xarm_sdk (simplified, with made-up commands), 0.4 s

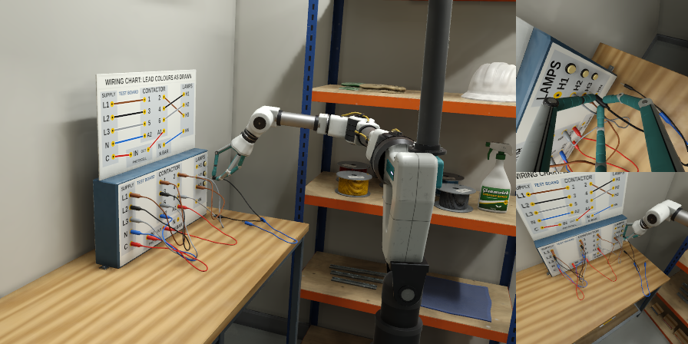R 608 -623 1032, 55 -15 -82, -79 22 -57, 15, tips 0 -20 200, 10 3 196, -10 3 196. Base. Camera 270 1229 1525, 10 -97 -24, -99 -11 5
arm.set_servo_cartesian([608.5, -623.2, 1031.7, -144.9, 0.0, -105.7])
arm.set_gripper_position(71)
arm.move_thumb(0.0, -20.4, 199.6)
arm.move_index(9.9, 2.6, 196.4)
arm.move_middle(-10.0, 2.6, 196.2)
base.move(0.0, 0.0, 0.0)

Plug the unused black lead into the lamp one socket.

arm.set_servo_cartesian([633.5, -596.3, 1074.4, -145.2, -0.2, -104.5])
arm.set_gripper_position(0)
arm.move_thumb(0.0, -20.2, 199.6)
arm.move_index(-5.2, 1.1, 191.3)
arm.move_middle(5.0, 0.6, 191.2)
